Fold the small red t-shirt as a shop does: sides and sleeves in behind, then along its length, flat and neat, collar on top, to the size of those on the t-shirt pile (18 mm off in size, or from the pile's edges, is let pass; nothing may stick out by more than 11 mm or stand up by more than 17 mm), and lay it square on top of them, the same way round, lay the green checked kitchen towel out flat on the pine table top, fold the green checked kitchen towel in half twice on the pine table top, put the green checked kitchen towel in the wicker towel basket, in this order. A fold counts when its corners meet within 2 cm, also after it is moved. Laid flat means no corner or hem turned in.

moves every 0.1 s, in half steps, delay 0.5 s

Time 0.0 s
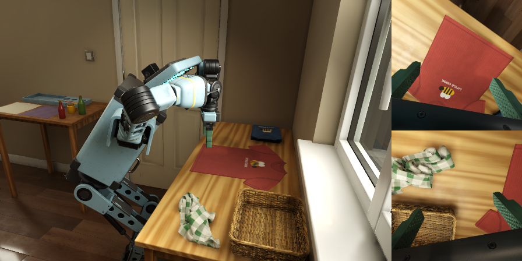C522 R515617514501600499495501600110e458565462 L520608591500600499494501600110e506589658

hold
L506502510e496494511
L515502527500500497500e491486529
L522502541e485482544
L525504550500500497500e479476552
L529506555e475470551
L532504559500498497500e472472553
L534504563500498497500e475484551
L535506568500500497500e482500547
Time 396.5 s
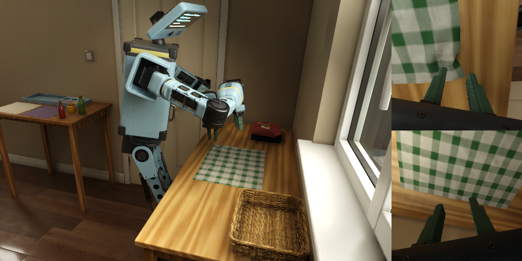C522 R561632588520598494484509598039e522590521 L533676651510600497424509564035e510607727

L500502497503530500500
L500504497501530502500
L500504497503530503500
L502504496504530502503
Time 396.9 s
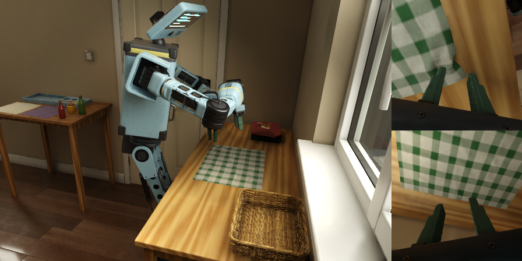C522 R561632588520598494484509598039e522590521 L532676651507600498439506579035e512606725

L499504496503528500500
L499506496501530502500
L500506494501532502500
L502508496503534503500
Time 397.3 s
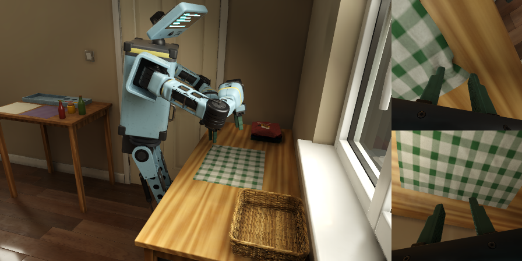C522 R561632588520598494484509598039e522590521 L533677650506600498459504591038e514604724

L500510497503536503500e512488490
L500510494501536502503
L500508494501532502500
L499510496501530504500
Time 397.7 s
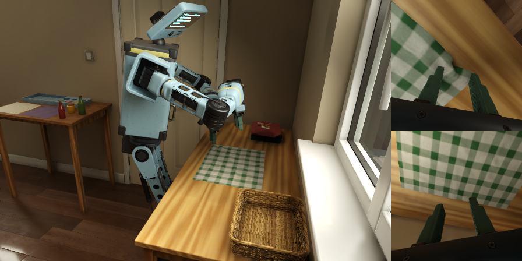C522 R561632588520598494484509598039e522590521 L533678649504600499481502598041e516603722

L500512497501526504500
L500512497501522502500
L500512497500516500500
L499512498500510500500
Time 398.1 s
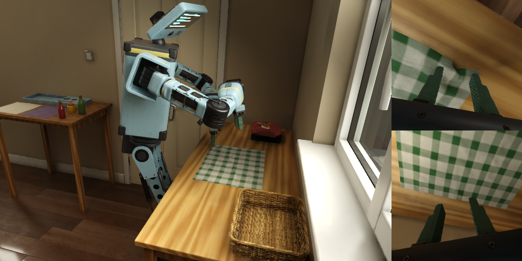C522 R561632588520598494484509598039e522590521 L533680648502600499508500600044e518601720

L500514500500504500503
L500516500
L500516500
L500512500500500500497
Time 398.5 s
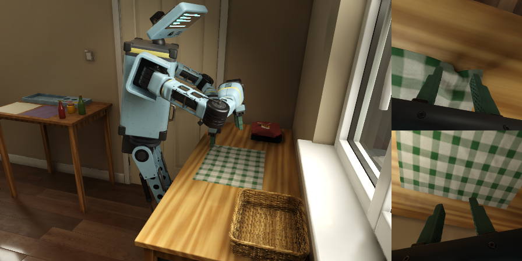C522 R561632588520598494484509598039e522590521 L533683647501600500525500597044e519601718

L500506500
L500508500500500500505
hold
L500508503
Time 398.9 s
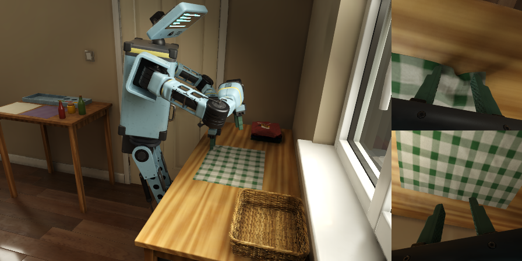C522 R561632588520598494484509598039e522590521 L533686647500600500527500596047e518603717

hold
L500508503500500500504
L500508506
L501508507500500500504
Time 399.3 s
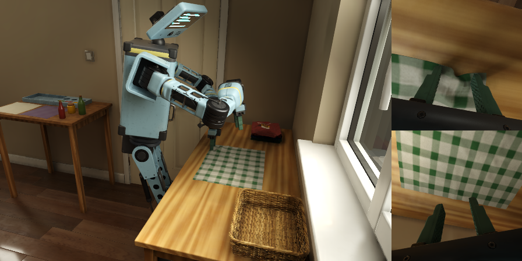C522 R561632588520598494484509598039e522590521 L533686647501600500527500596049e518603717

L501508510
L501508510501498502505
hold
L501508507500500500500
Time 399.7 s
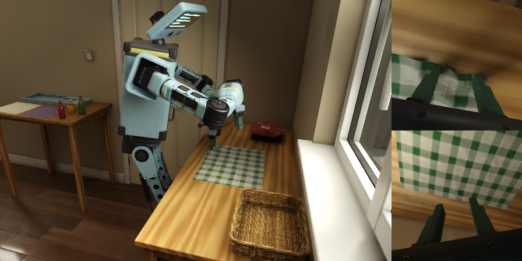C522 R561632588519598494484509598039e522590521 L533686647501600500527500596052e518603717

hold
hold
hold
R511496509500506500500 L500498506
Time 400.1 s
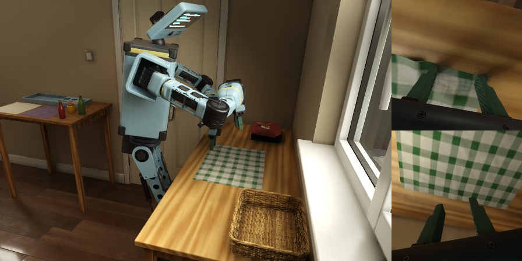C522 R561632588520598494484509598039e522590521 L533686648500600500527500596059e518602718

R523490520502510499500 L500490506
R529484528503512500500 L501480502e507484505
R533484529503512500500 L503474500500500500495
R536484532503512500500 L503472503
R540482534503514500500 L502472509500500500493
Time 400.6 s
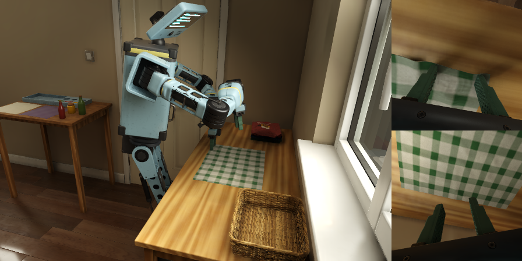C522 R561632588519598494485509598039e523590522 L533686648501600500527500596060e518602718

R543480537503514500500 L505474515
R542482540503514500500 L507474520500500500496
R541482539503514500500 L508472525
R540482537503514500500 L508472528500500503495
